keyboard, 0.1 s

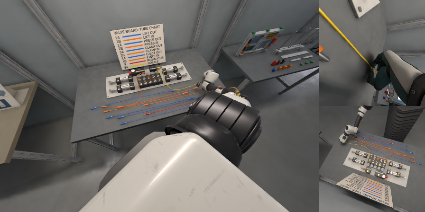R 436 693 656, 59 79 14, -23 0 97, 3, tips 17 33 106, 18 58 107, 7 44 65, -10 43 57, -22 41 52. Base. Head -45 60. Camera 695, 0 87 50, 100 0 0

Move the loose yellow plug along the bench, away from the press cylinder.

> x3
